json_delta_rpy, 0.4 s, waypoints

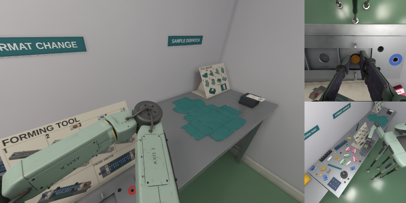R 285 316 40, 0 0 -100, -68 74 0, 22. Base. Camera 245 15 540, 86 14 -49, 16 -99 0

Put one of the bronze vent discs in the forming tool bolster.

{"arm": {"position": {"x": 1.0, "y": 0.2, "z": -0.4}, "rotation": {"roll": 0.0, "pitch": -0.1, "yaw": 0.0}, "grip": 0.31}, "base": {"forward": -0.5, "left": 0.1, "turn_left": 0.0}}
